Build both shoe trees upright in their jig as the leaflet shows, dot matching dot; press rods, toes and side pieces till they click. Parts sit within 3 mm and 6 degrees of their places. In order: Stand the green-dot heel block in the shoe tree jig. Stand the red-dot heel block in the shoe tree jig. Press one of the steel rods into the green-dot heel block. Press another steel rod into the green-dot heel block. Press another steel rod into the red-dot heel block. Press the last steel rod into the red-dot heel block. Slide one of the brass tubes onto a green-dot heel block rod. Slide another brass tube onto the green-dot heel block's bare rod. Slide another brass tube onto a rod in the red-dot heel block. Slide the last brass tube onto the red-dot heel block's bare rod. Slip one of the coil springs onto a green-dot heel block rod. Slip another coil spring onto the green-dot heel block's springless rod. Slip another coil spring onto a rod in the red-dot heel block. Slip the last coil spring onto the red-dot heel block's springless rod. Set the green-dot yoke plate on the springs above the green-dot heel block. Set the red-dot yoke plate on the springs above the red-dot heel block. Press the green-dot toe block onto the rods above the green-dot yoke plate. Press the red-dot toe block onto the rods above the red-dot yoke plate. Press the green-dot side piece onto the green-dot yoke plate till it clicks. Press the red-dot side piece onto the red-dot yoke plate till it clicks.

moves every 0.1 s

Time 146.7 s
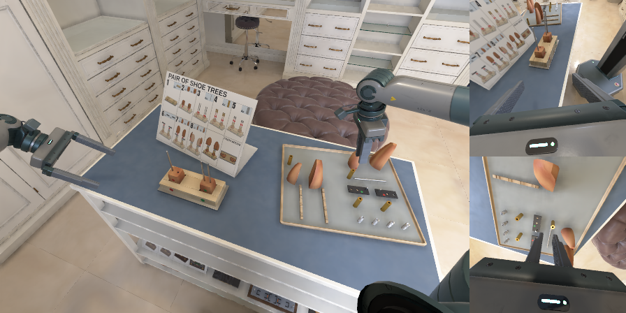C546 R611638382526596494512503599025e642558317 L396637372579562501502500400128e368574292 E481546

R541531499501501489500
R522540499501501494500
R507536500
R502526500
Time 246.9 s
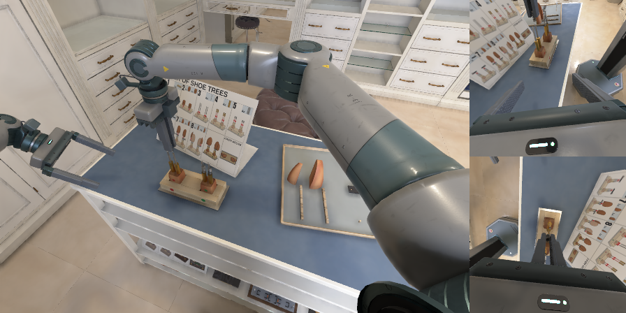C546 R451619378500600500536500593011e535550360 L397637372579562501502500400128e369574291 E481546

hold
hold
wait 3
R503499500
R504499500
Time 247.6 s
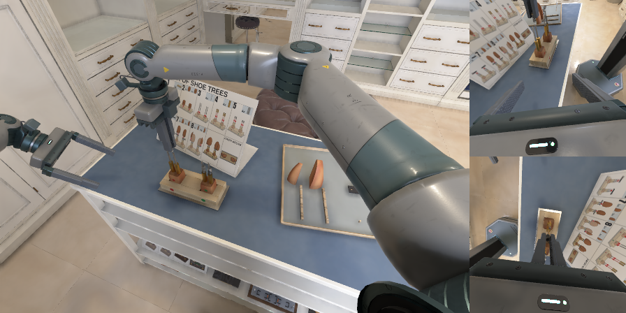C546 R451619378500600500536500593011e535550360 L397637372579562501502500400128e369574291 E481546

hold
hold
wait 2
R502501499
R503503500499500499500
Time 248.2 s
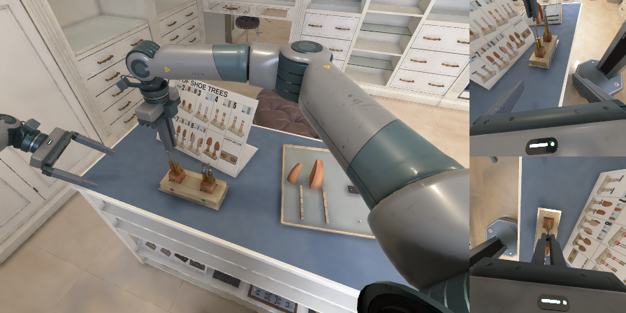C546 R451619378500600500536500593011e535550360 L397637372579562501502500400128e369574291 E481546

R503504500
R502505500
R501505499
R501505499
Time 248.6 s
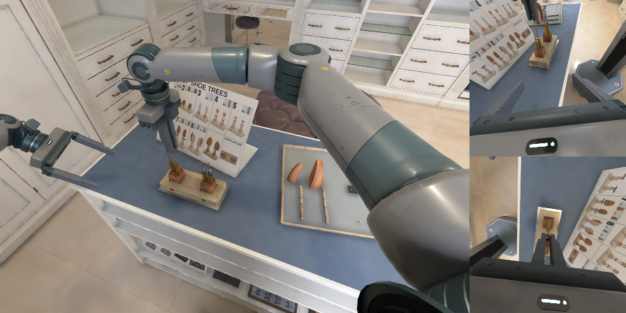C546 R452621378501600499536500593011e535551360 L397637372579562501502500400128e369574291 E481546

R502503499
hold
hold
hold
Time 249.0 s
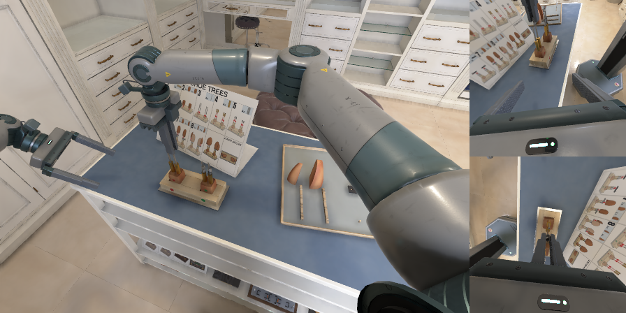C546 R452622378501600499536500593011e535552360 L397637372579562501502500400128e369574291 E481546

R501507499
R501515499
R501523499
R502524500
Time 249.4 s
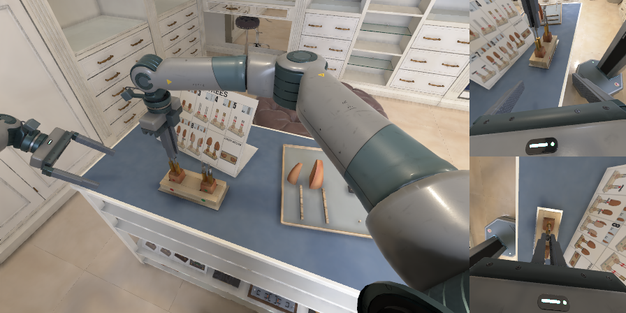C546 R452628378501600499536500593011e534554360 L397637372579562501502500400128e369574291 E481546

R502522499
R501517499
R501509499
R502503499500500500512
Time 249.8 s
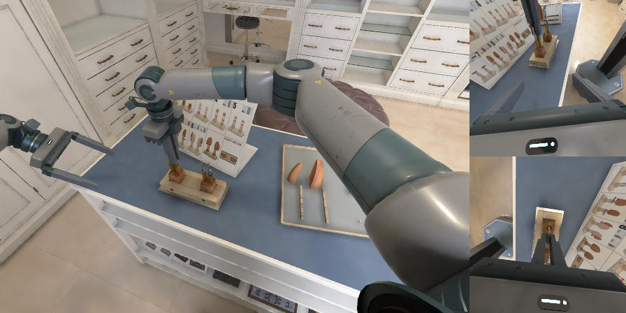C546 R452634378501600499536500593013e534558360 L397637372579562501502500400128e369574291 E481546

R502500499
hold
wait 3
R501488499
R503476498
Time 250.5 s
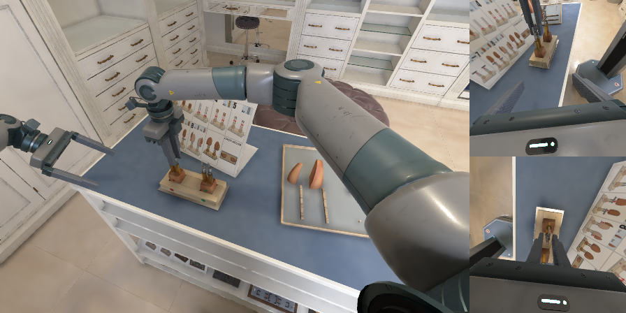C546 R452634378501600499536500593023e534558360 L397637372579562501502500400128e369574291 E481546

R511462495
R523457491
R539466485500501500500
R552483480500501500500e551489506
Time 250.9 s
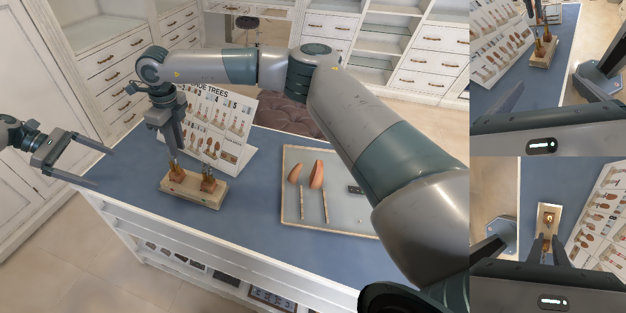C546 R459620376501600500536500593023e543550361 L397637372579562501502500400128e369574291 E481546

R559498476e558497504 Le507501506
R562506476500501500500
R562511475499502500500
R562510475
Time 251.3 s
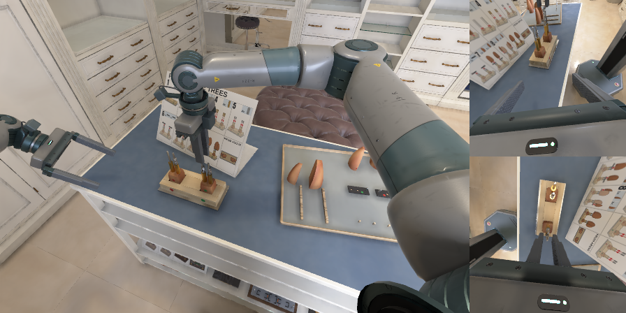C546 R479621368500600501538499593023e564550362 L397637372579562501502500400128e369574291 E481546

R562511475
R563511476499501499507
R563511477
R563511478499502499500
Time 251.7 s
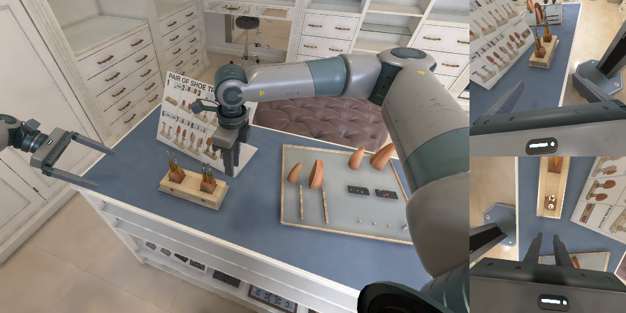C546 R501625359500600501539499592030e586553358 L397637372579562501502500400128e369574292 E481546

R563511479e559505478
R563511480e560503474
R563511481499501500500e560504469
R563511481e560503465
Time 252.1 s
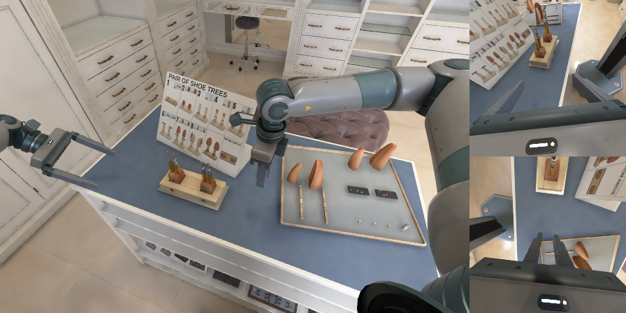C546 R524630352500600500540500591030e608555348 L396637372579562501502500400128e369574292 E481546

R563510482500501500500
R563510483500501499500
R563509484500502499500
R563510485
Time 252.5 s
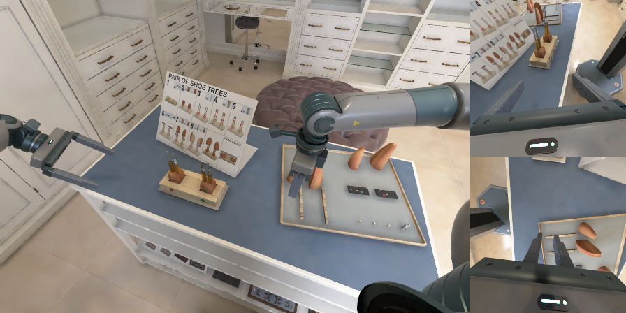C546 R546633346500600500542500591030e630555332 L396637372579562501502500400128e368574292 E481546

R564510486
R564510486500501500500
R564510487
R563510488500502499500
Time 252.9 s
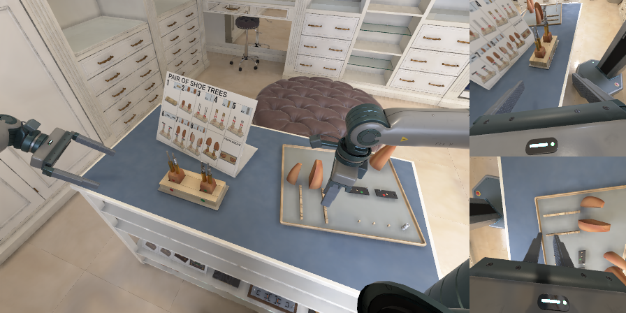C546 R569637342500600500543500590030e647555309 L396637372579562501502500400128e368574292 E481546

R563510489
R564510490
R564510490500501500500
R564510491e517494445 Le504501503
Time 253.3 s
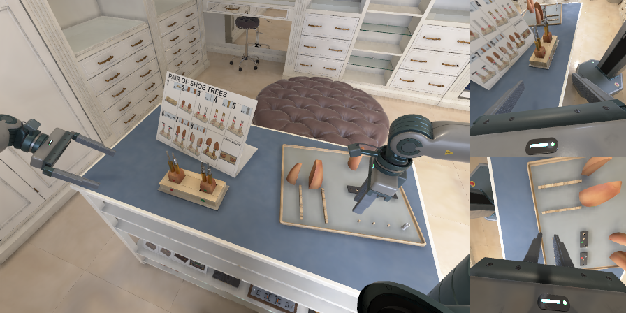C546 R593641338500600500544500590030e657552287 L396637372579562501502500400128e369574292 E481546

R564509492500501500500
R564509493500502499500
R563510492
R561510492e505495466
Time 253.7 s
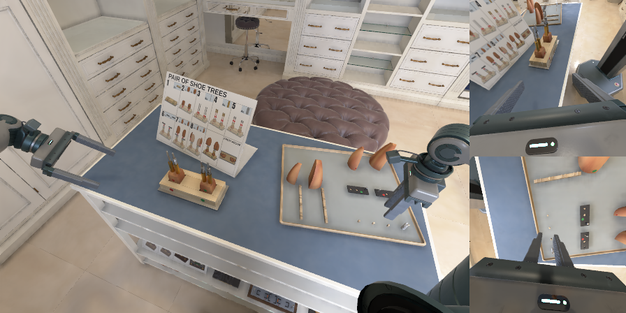C546 R616645336500600500546501589030e661549269 L396637373579562501502500400128e369574293 E481546

R552508494501501500500
R541507495
R529507496
R520507497
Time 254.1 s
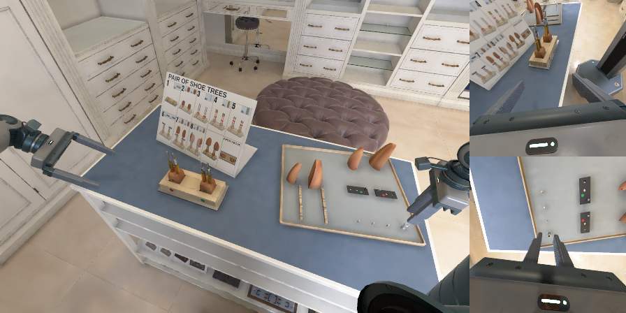C546 R632649334499600500547500588030e661548261 L396637373579562501502500400128e369575293 E481546

R510505498
R504503498
hold
R500499499
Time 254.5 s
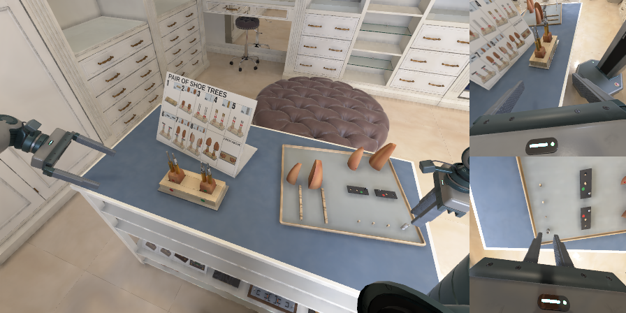C546 R635651334500600500547500588030e662548260 L396637373579562501502500400128e369575293 E481546

hold
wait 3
R497499498
hold
hold
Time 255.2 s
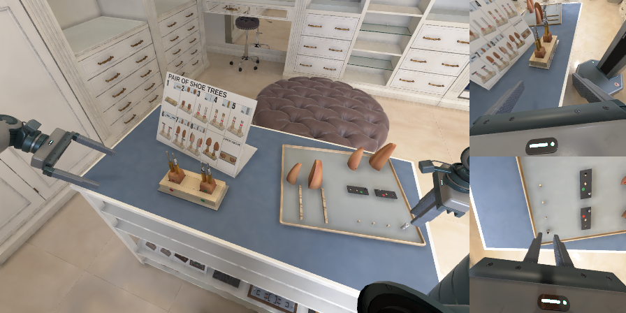C546 R635651334500600500547500588030e662548260 L396637373579562501502500400128e369575293 E481546

hold
R499506499
R498514499
R498523500
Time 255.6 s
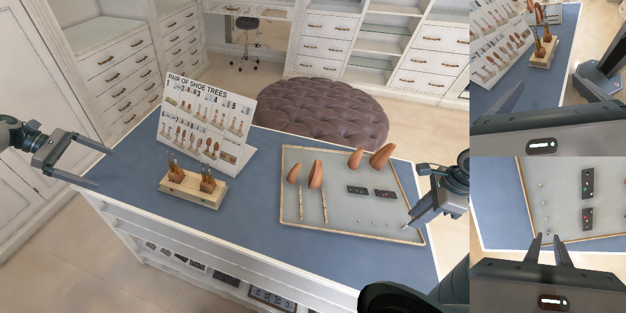C546 R634654334500600500547500588030e662548262 L396637373579562501502500400128e369575293 E481546

R498527500e499507517
R499525500
R499519499
R500510498
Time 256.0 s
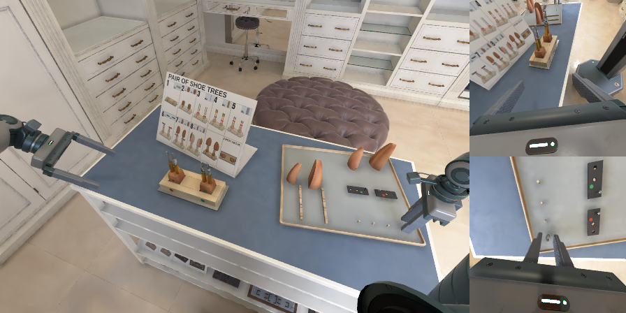C546 R634663334500600500547500588030e661550266 L396637373579562501502500400128e369575293 E481546

hold
hold
R499499499
R499499499500500499470
hold
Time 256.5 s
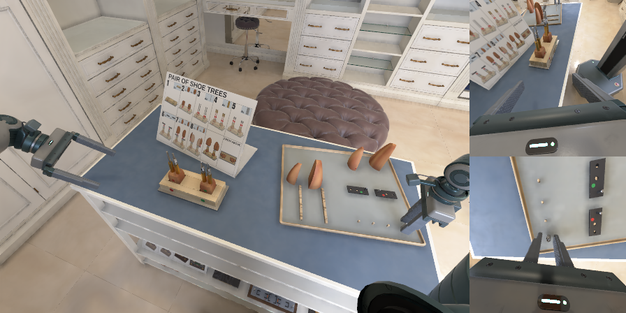C546 R634664334500600500547500588020e661550267 L396637373579562501502500400128e369575293 E481546

hold
hold
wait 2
R499489499
R498477500
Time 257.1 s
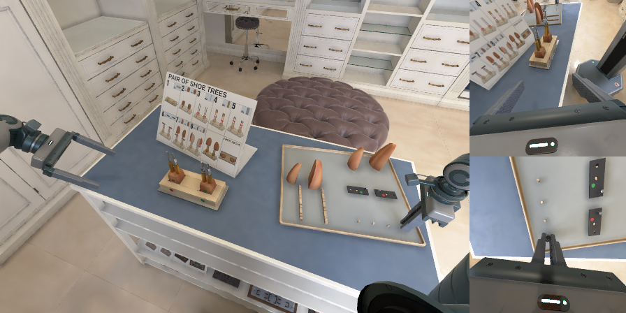C546 R634663334500600500547500588011e661550267 L396637373579562501502500400128e369575293 E481546

R491464502
R481459506
R465464512e499504513
R452474518499499500500e496508531
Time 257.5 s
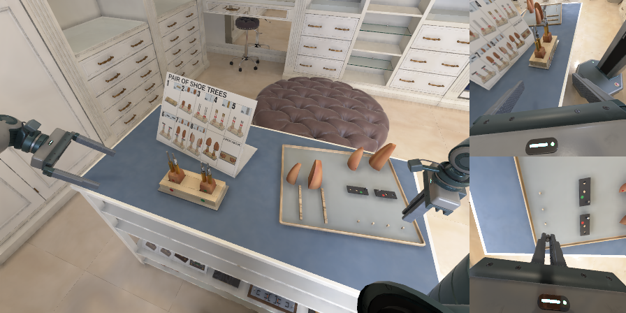C546 R628650336501600501547499588011e661549265 L396637373579562501502500400128e369575293 E481546

R444483521
R441487522
R440488521500499501500
R440488521
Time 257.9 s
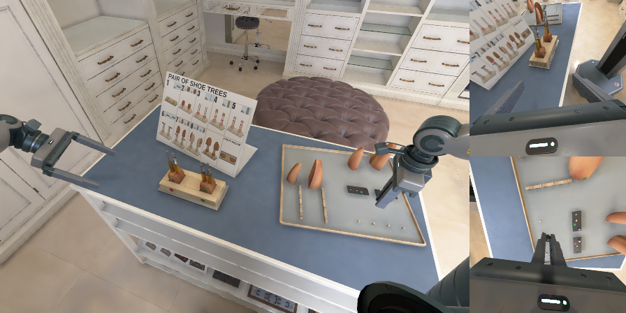C546 R607645344501600500546500589011e659552281 L396637372579562501502500400128e369574293 E481546

R440488520501498501500
R439488521
R439488520
R439488520500499500500
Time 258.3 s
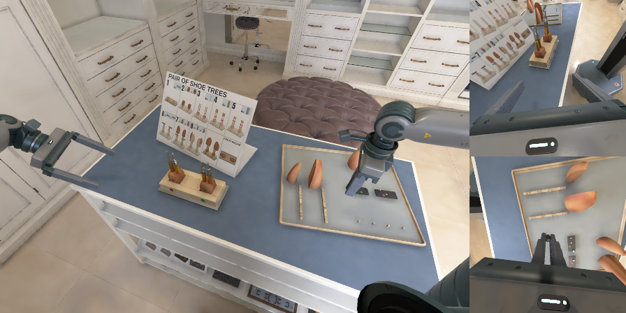C546 R586641352500600500545500590011e651554301 L396637372579562501502500400128e369574292 E481546

R439488518e466502559
R439488517500498500500
R439488516
R439488516
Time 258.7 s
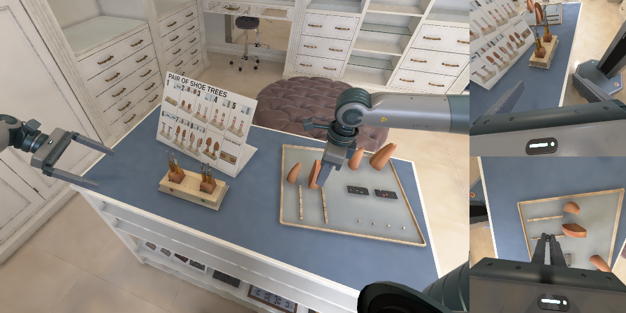C546 R564637359500600500543500590011e639555321 L396637372579562501502500400128e369574292 E481546

R438488515500499501500
R438488515
R438488514501499501500e448496544
R438488513501499500500
